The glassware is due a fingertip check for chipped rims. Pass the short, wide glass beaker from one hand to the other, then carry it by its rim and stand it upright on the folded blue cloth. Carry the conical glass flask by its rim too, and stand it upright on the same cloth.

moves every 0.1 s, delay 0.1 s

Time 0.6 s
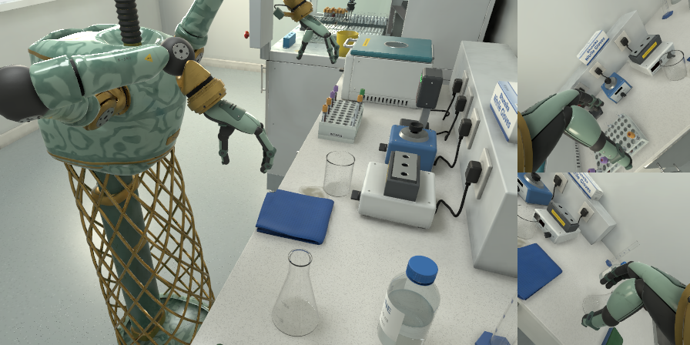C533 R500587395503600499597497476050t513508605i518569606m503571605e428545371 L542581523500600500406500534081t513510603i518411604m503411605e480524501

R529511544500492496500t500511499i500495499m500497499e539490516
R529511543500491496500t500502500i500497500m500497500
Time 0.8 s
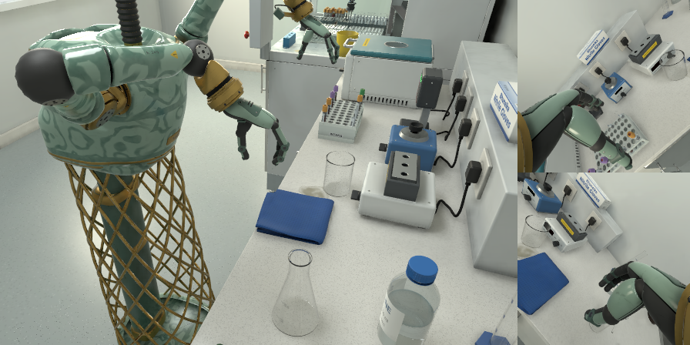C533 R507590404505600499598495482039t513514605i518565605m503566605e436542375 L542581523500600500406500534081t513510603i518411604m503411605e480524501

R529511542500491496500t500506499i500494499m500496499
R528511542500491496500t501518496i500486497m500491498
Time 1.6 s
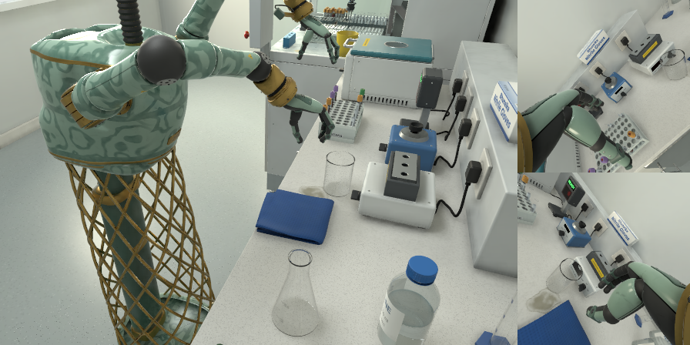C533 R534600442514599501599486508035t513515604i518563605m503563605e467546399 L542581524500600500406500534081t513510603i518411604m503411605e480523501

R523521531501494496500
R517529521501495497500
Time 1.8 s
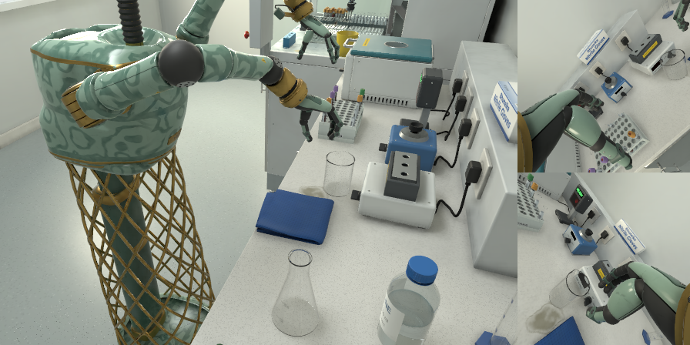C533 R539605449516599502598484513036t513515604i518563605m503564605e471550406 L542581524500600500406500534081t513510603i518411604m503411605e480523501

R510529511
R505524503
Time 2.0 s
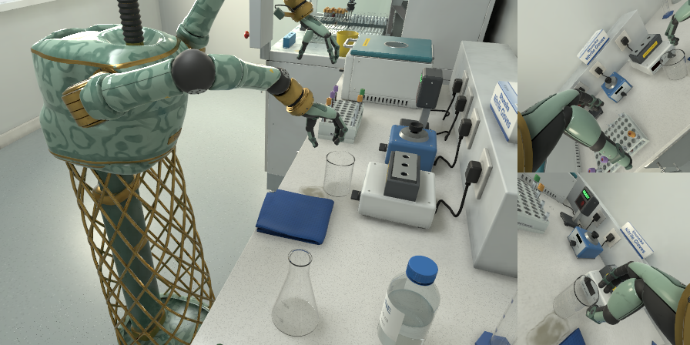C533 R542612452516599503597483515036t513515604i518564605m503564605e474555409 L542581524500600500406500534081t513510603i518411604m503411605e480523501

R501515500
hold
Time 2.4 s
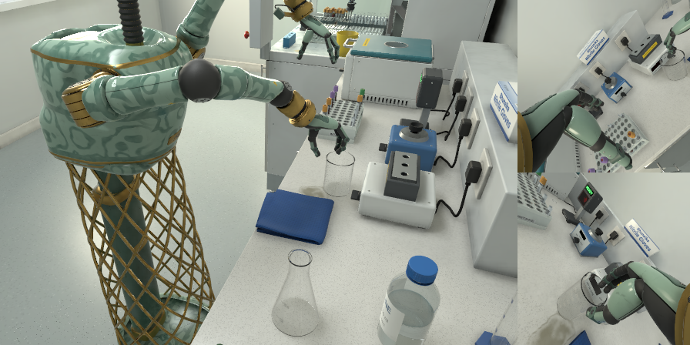C533 R543616453517599503597483515036t513515604i518564605m503564605e475558410 L542581524500600500406500534081t513510603i518411604m503411605e480523501

hold
R497500499
R496500498
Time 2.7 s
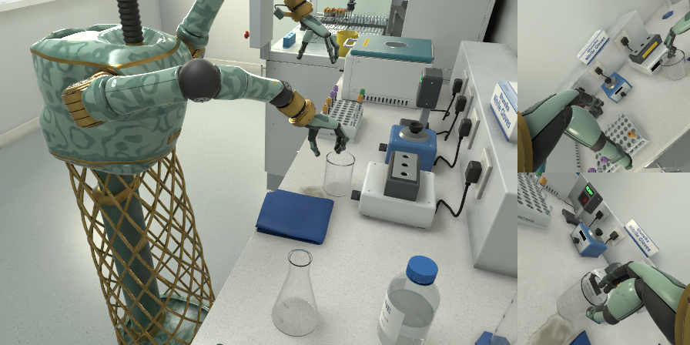C533 R543616453517599503597483515036t513515604i518564605m503564605e475557410 L542581524500600500406500534081t513510603i518411604m503411605e480523501

R496500498
hold
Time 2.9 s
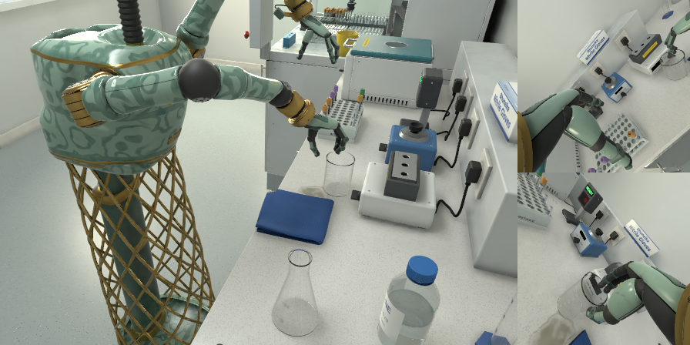C533 R543616452517598503597483515036t513515604i518564605m503564605e475557410 L542581524500600500406500534081t513510603i518411604m503411605e480523501

hold
hold
R498510500t500505500i500495500m500496500e503512501
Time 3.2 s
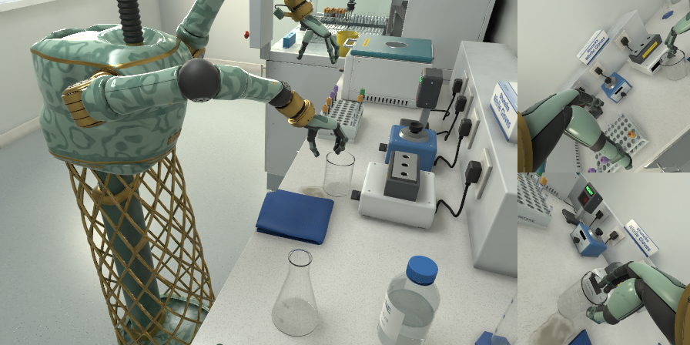C533 R543616452517598503597483515036t513515604i518564605m503564605e475557410 L542581524500600500406500534081t513510603i518411604m503411605e480523501

R499520500500499500500
R501521499t500505500i500495500m500496500
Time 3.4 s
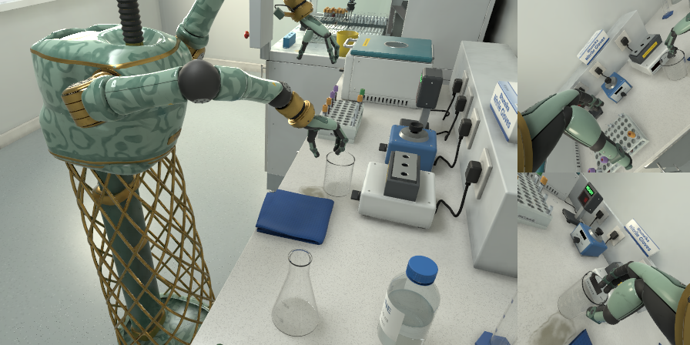C533 R543619453517599503597483515032t513517604i518561605m503562605e475561410 L542581524500600500406500534081t513510603i518411604m503411605e480524501

R501517500t500504500i500495500m500496500
R499509500t500504500i500495500m500496500
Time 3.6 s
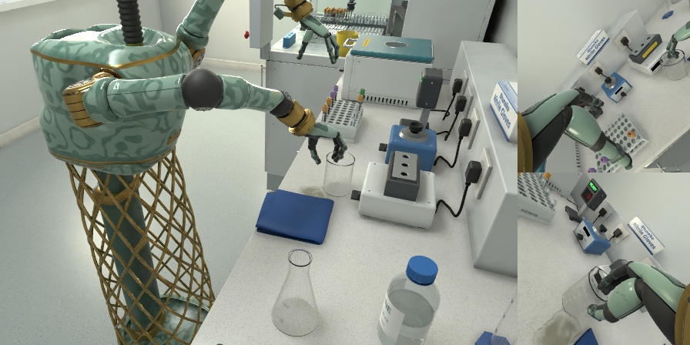C533 R544623453517599503597483516026t513520604i518558605m503559605e476564411 L542581524500600500406500534081t513510603i518411604m503411605e480523501

R497503499t500504500i500495500m500496500
Rt500504500i500495500m500496500
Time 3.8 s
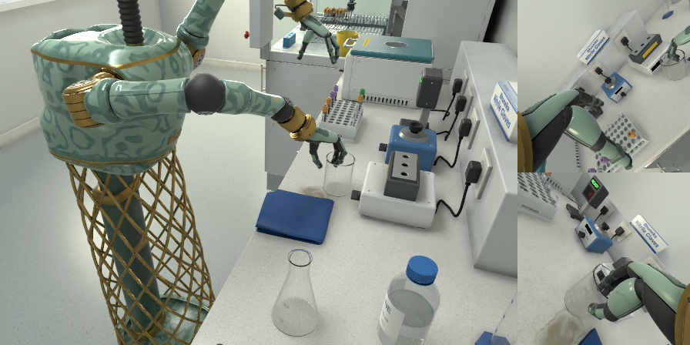C533 R544625453517599503597483516021t513522604i518555605m503557605e476564411 L542581524500600500406500534081t513510603i518411604m503411605e480523501

Rt500504500i500495500m500496500
Rt500504500i500495500m500496500
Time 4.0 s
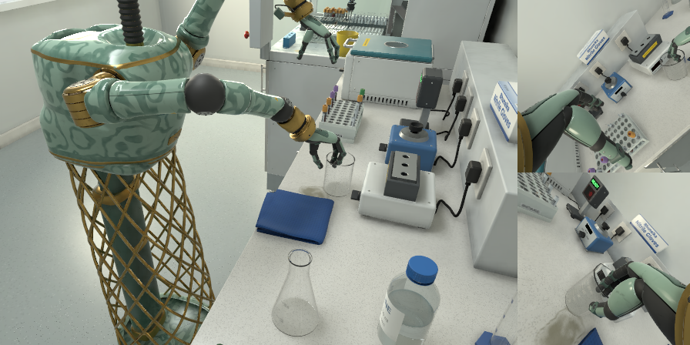C533 R544625453517599503597483516016t513524604i518552605m504554605e476564411 L542581524500600500406500534081t513510603i518411604m503411605e480523501

Rt500504500i500495500m500496500
Rt500504500i500495500m500495500
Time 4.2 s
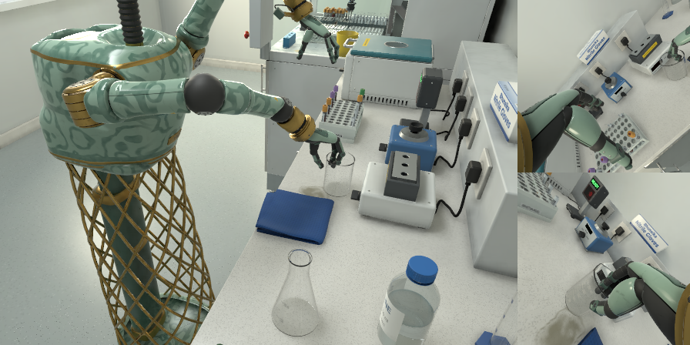C533 R544625453517599503597483516011t513527604i518549605m504552605e476564411 L542581524500600500406500534081t513510603i518411604m503411605e480523501

Rt500504500i500494500m500495500
Rt500504500i500495500m500495500
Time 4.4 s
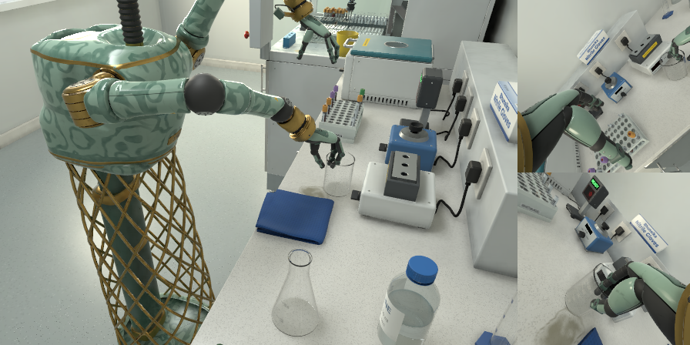C533 R544625453517599503597483516006t513529604i518546606m504549605e476564411 L542581524500600500406500534081t513510603i518411604m503411605e480523501

Rt500504500m500495500
Rt500505500m500495500
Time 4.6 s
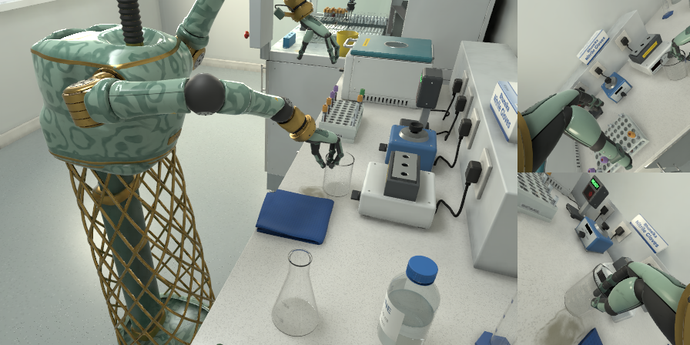C533 R544625453517599503597483516002t513531605i518544606m504546605e476564411 L542581524500600500406500534081t513510603i518411604m503411605e480523501

Rt500507498i499493498m500498499
R497498499t502520491i498484493m500495496 L498500498t500496501i500504501m500504500
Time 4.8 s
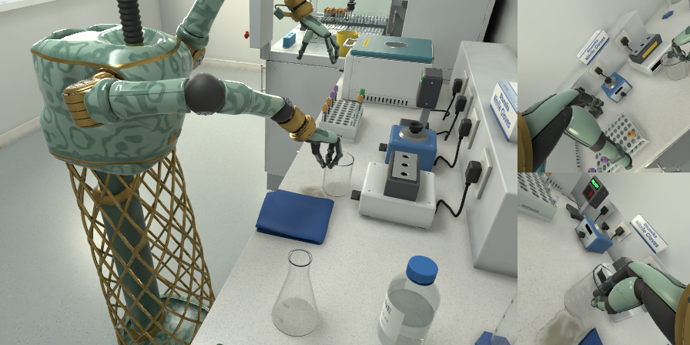C533 R544625453517599503597483516000t513531605i518544606m503545606e476564411 L542581524500600500406500534081t513510603i518411604m503411605e480523501

R495488498t504532481i497476487m501491493 L499500490498500501500t500488501i500512501m500512500
R492477497t505534479i497476486m501489493 L500501479496501502500t500489501i500513501m500512500
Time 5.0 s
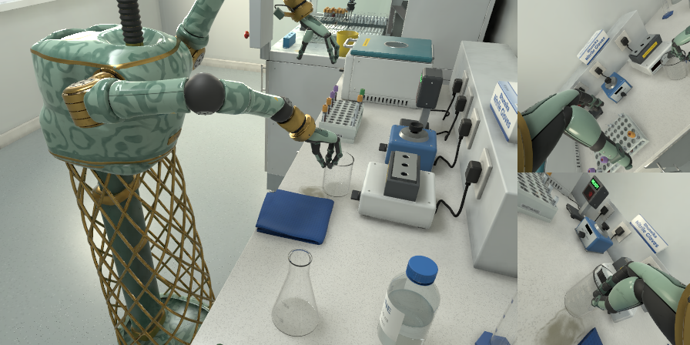C533 R543624453517599503597483516000t513533604i518542606m503545605e476562410 L542581523500600499406500534081t513508604i518414605m503413605e480524500

R486469494500498499500i496475486m501488494 L501501467494502502500t500488500i500511500m500512500
R480466490500496499500i496475485 L502501458492502503500t500489500i500510500m500512500
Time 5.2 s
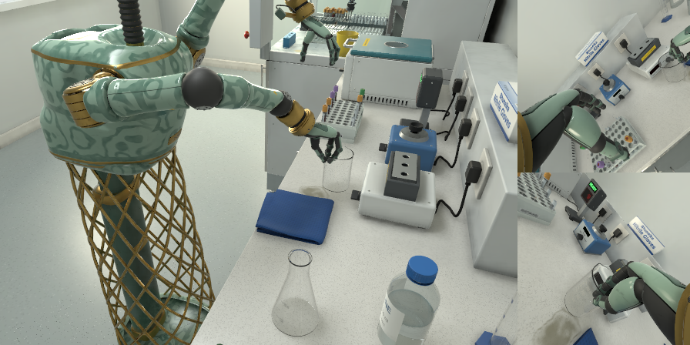C533 R542618452517598503597483517000t511535603i518542605m506546605e474557408 L543582517498600496406500535064t513499605i518423606m503422605e480524498

R475472485500492500500t508531481m500486492e486481475 L502502453491501503500t500488500i500511500m500512500
R473481482500490501500t509533480m503488494e484488471 L503503451491502504500t500498500i500503500m500505500
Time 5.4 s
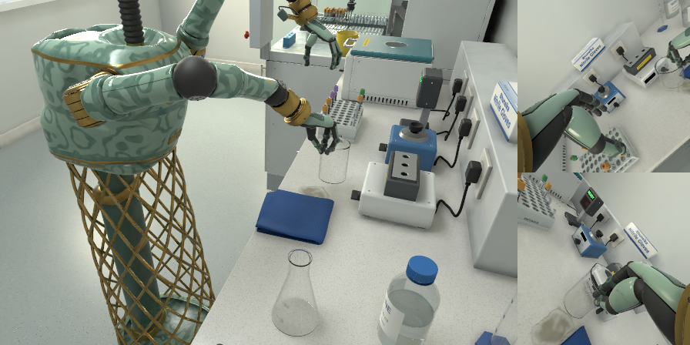C533 R538611449518598503596482521000t510533604i518541605m501544605e470552402 L544582507495599489407500536051t513493605i518429606m503429605e479524494

R478489485500491500500 L504503451490502504500t500490499i500505499m500503499
R485495490500494500500 L504503451490502504500t500498500i500504500m500503500e508510486
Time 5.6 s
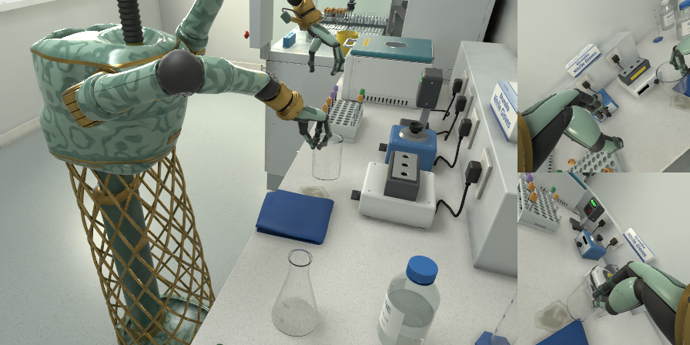C533 R532607445517598505594482528000t510533604i518540605m503545605e467550396 L545583496492598483407499538045t513490605i518433606m503433605e480526491

R492498496500497500500t509534480i497478487m501487493 L504503452490502504500t500496500m500504500e507508489
R496499499 L504503453490502503500t500493499i500505499m500503500e507506496
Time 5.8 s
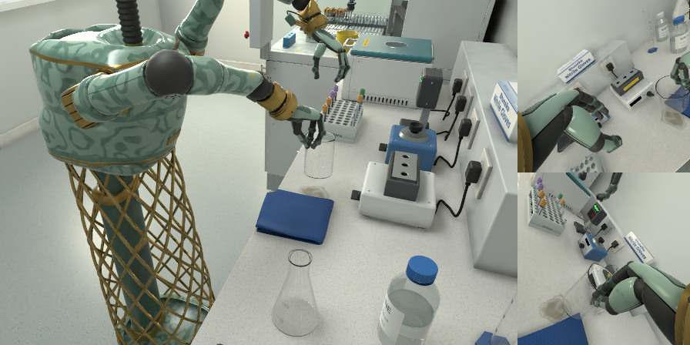C533 R530606443517598506593482531000t510533604i518540605m504545606e465549394 L546583485488596476408498539038t513486604i518436605m504435605e481527488

L504502453490502503500t502478495i500514497m500507498e508506500
L504502453490502503500t500495499i500504499m500502499e511509499
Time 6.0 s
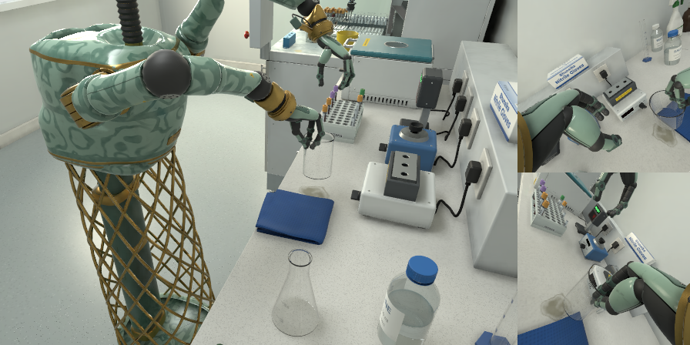C533 R530606443517598506593482532000t510533604i518541605m501544605e465549394 L547584474485594469409499541032t513482604i518439605m504437605e482528488

L503505453490502503500t499506501i500496501m500499501e513510498
R498500500t510534479i497477486m503489493 L501509455491501503500e514513496
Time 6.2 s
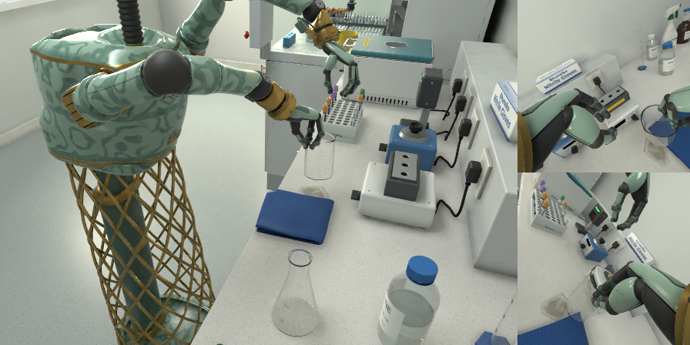C533 R530606444517598505593482532000t510533604i517541605m501544605e465549394 L548585463482591463409499542020t514474603i518444604m504439604e484530487

L498518463493501502500e513514495
L496525472495501501500e513513498
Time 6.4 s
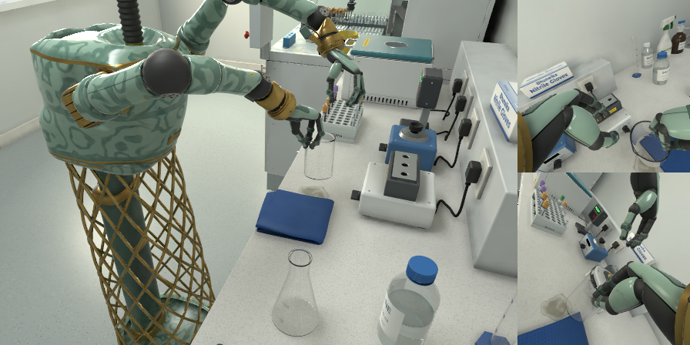C533 R530606444517598506593482532000t510533604i518540605m505544605e465549394 L548587453479588458410499543032t512482604i518438605m504437605e486532486

Rt511534479i497478487m497486491 L495523483e511510500
L495517492
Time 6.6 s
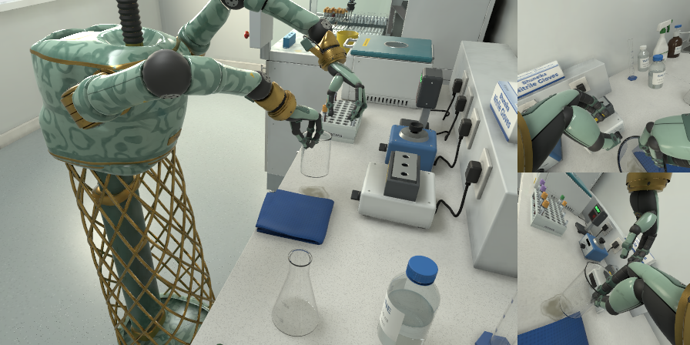C533 R530606443517598506593482532000t508535603i518538604m508546606e465549394 L548593447478587455410500544034t512484604i518438605m504437606e487534486

Rt513533480i497481488m497483489 L496509498
hold
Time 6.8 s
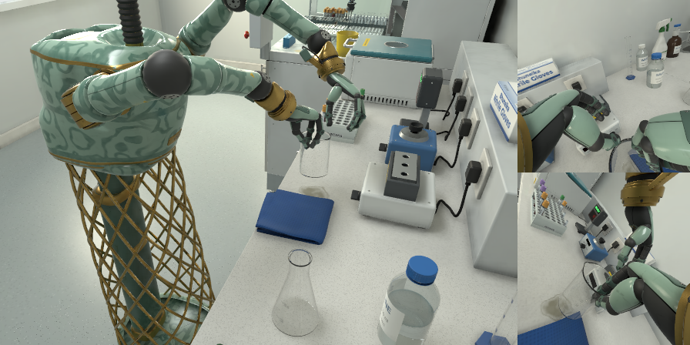C533 R530606444517598506593482532000t508534603i518539604m506546606e465549394 L547596446478587455410500544034t512484604i518438605m504437606e488534486

Rt514533480i497479488m499484490
hold
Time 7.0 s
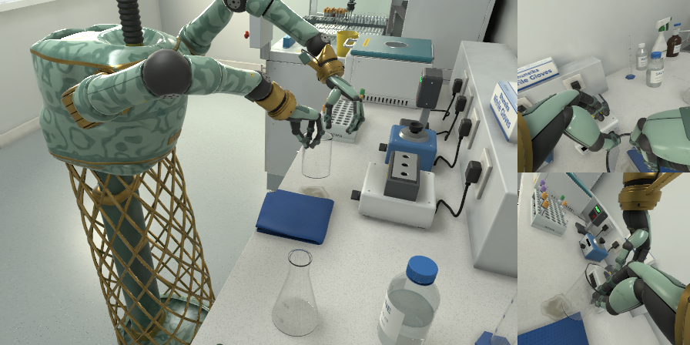C533 R530606444517598506593482532000t509534603i518540605m504546605e465549394 L547597446478587455410500544034t512484604i518438605m504437606e488534486

hold
hold
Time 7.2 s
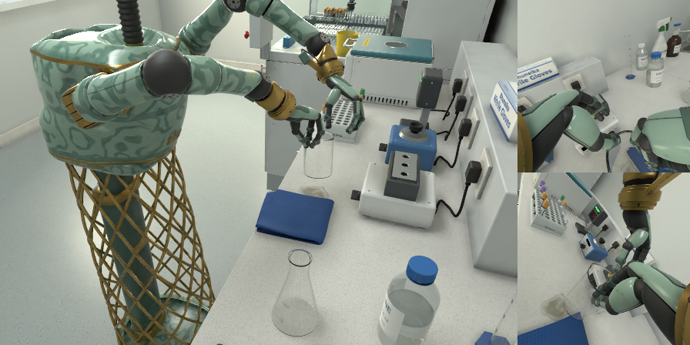C533 R530606444517598506593482532000t510534603i518540605m505545605e465549394 L547597446478587455410500544034t512484604i518438605m504437606e488534486

L497500501
R498501501t514534479i497477486
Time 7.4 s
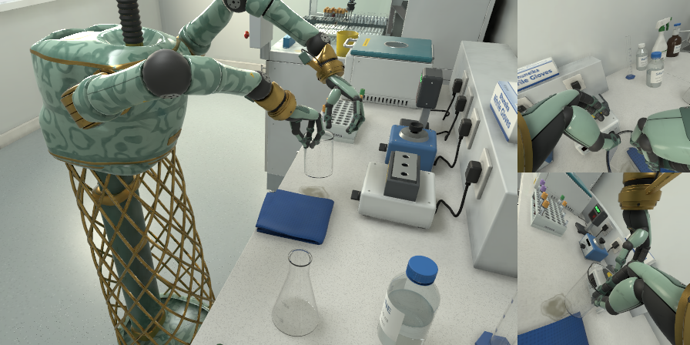C533 R530606444517598506593482532000t510534603i518540605m505545605e465549394 L547597446478587455410500544034t512484604i518438605m504437606e488534486

hold
hold
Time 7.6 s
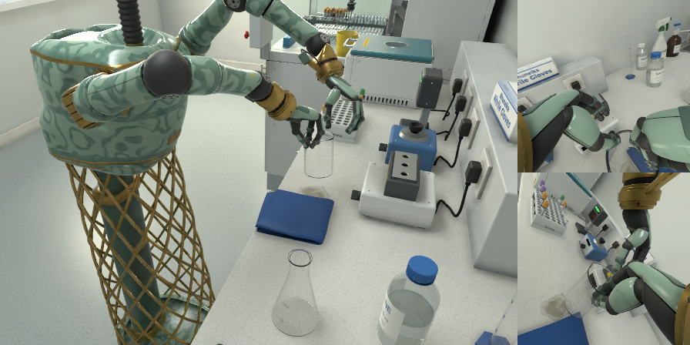C533 R530606444517598506593482532000t510534603i518540605m505545605e465549394 L547597446478587455410500544034t512484604i518438605m504437606e488534486

L497500500
hold
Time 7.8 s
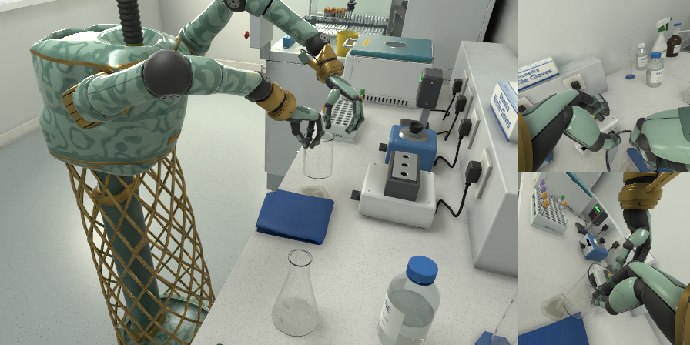C533 R530606444517598506593482532000t511534604i518541605m505545605e465549394 L547597446478587455410500544034t512484604i518438605m504437606e488534486

L497505499t501494500i500505500m500506500
L495514498
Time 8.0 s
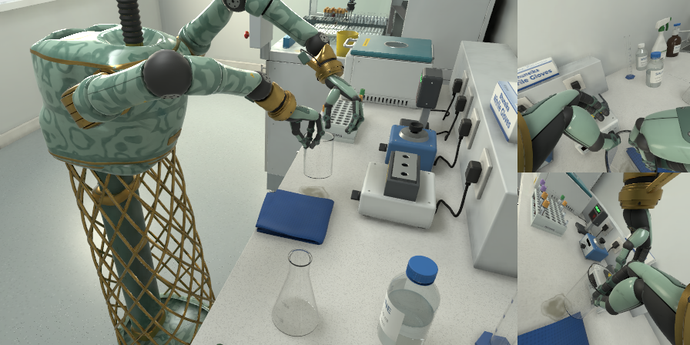C533 R530606444517598506593482532000t511534604i518541605m505545605e465549394 L546597446478587455410500544032t512483604i518439605m504438606e488534486

L494520497i500505500m500506500
L495519496t500496500i500505500m500506500
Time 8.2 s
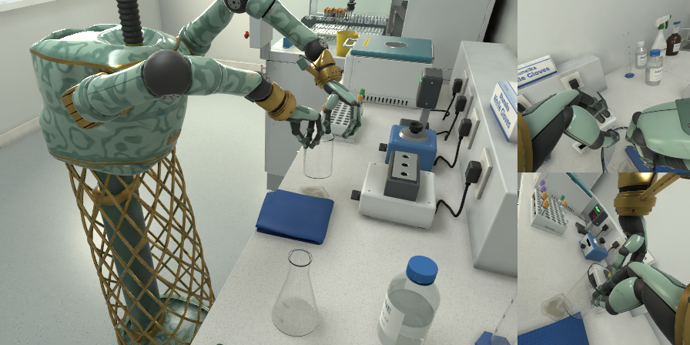C533 R530606444517598506593482532000t511534604i518541605m505545605e465549394 L546602445478587455410500544024t513479604i518442605m504443606e489535486

Rt515534479i497477487m500485491 L496513497t500496500i500505500m500506500
L497506500t500496500i500505500m500506500
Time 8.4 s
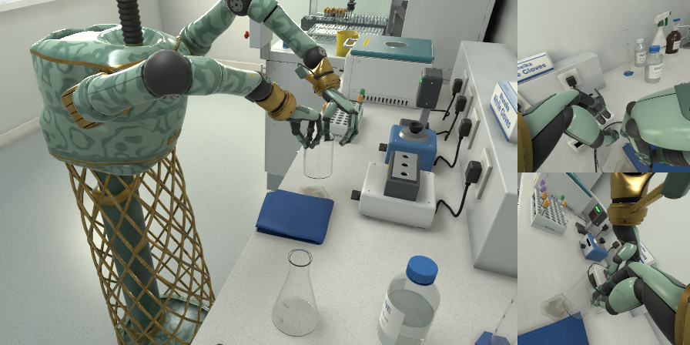C533 R530606444517598506593482532000t511534604i518541605m504545605e465549394 L545605444478587455410500544018t513477604i518445605m504446606e490537486

Lt500496500i500505500m500506500
Ri497476486m501488493 Lt500496500i500505500m500506500
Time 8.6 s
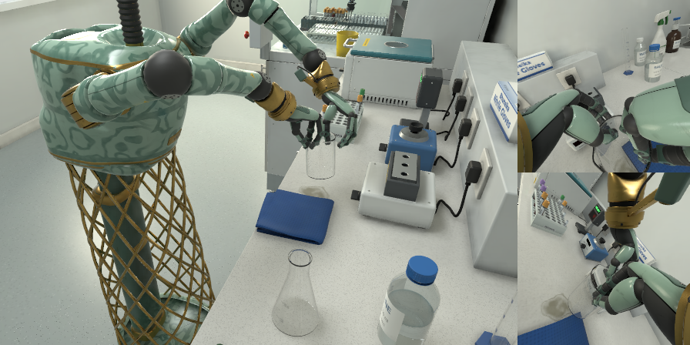C533 R530606444517598506593482532000t513533604i518542605m503543604e465549394 L545605444478587455410500544013t513474604i518448605m504450606e490537486

Lt500496500i500506500m500506500
Rt512535478m501490494 L498500500t500496500i500506500m500506499
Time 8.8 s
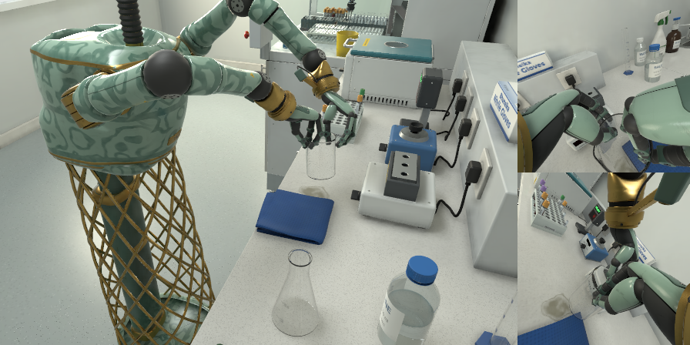C533 R530606444517598506593482532000t513533604i518542605m503543604e465549394 L545605444478587455410500544008t513472604i518451606m504453606e490537486

Lt500495500i500501499m500503499
Lt500495500i500500499m500501499
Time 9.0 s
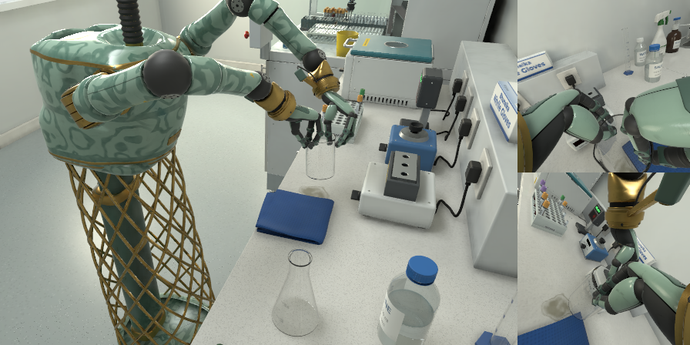C533 R530606444517598506593482532000t514533604i518542605m505543604e465549394 L545605444478587455410500544003t513470605i518453606m503455606e490537486

Rm500489493 Lt500495500
Lt500495500
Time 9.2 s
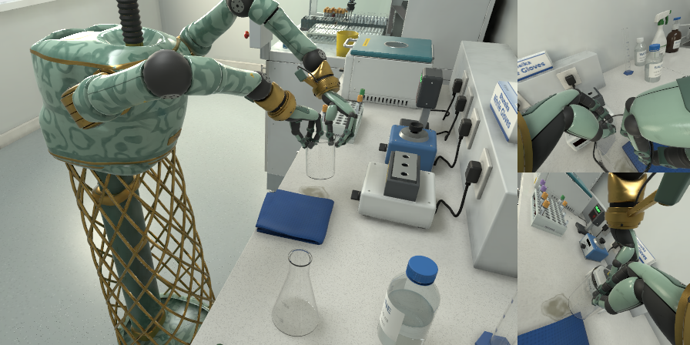C533 R530606444517598506593482532000t514533604i518542605m504543604e465549394 L545605444478587455410500544002t513467605i518452605m503455606e490537486

Lt500493497i500505498m500504498
Rm501490494 Lt502481491i499514494m501509496
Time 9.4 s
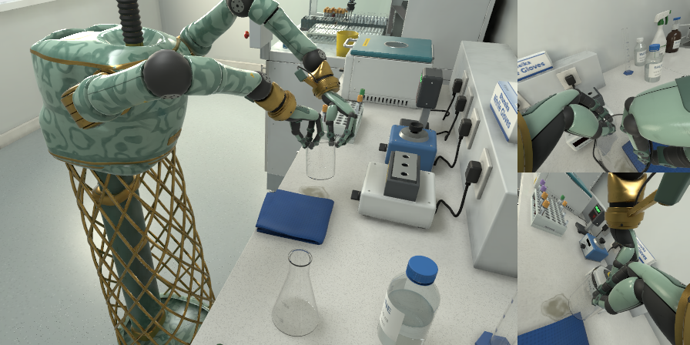C533 R530606444517598506593482532000t514533604i518542605m503543604e465549394 L545605444478587455410500544000t513466605i518452605m503454606e490537486

Lt504470482i498522489m501513493
Rt507519491i498487494m500495497 Lt504469480i498522488m501514492
